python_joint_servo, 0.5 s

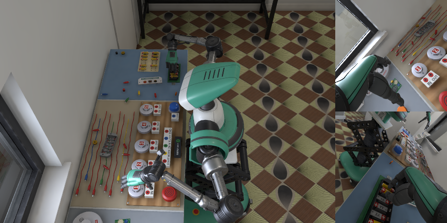R joints 82 107 -90 77 136 -101 -122, 240 -568 48, -1 14 -99, 0 99 14, 2, tips 15 34 124, 16 58 126, 6 43 74, -10 40 66, -21 40 59. L joints 101 110 -61 128 105 -77 7, 359 375 245, 0 0 -100, -97 26 0, 96, tips 15 12 123, 21 -106 124, 4 -106 125, -13 -107 122, -28 -104 102. Torso joints 221. Base. Camera 144 1052 1563, 6 -64 -77, -100 -6 -4
right.servo_j([1.433, 1.869, -1.564, 1.347, 2.378, -1.761, -2.126])
right.gripper.move(0.002)
right.move_thumb(0.015, 0.034, 0.124)
right.move_index(0.016, 0.058, 0.126)
right.move_middle(0.006, 0.043, 0.074)
right.move_ring(-0.010, 0.040, 0.066)
right.move_little(-0.021, 0.040, 0.059)
left.servo_j([1.757, 1.918, -1.063, 2.242, 1.832, -1.351, 0.127])
left.gripper.move(0.096)
left.move_thumb(0.015, 0.012, 0.123)
left.move_index(0.021, -0.106, 0.124)
left.move_middle(0.004, -0.106, 0.125)
left.move_ring(-0.013, -0.107, 0.122)
left.move_little(-0.028, -0.104, 0.102)
torso.move(0.221)
base.move(0.000, 0.000, 0.000)

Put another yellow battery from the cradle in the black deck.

right.servo_j([1.421, 1.862, -1.601, 1.339, 2.386, -1.730, -2.159])
right.gripper.move(0.000)
right.move_thumb(0.015, 0.041, 0.125)
right.move_index(0.017, 0.052, 0.126)
right.move_middle(0.006, 0.043, 0.073)
right.move_ring(-0.010, 0.040, 0.065)
left.servo_j([1.757, 1.915, -1.061, 2.243, 1.831, -1.352, 0.131])
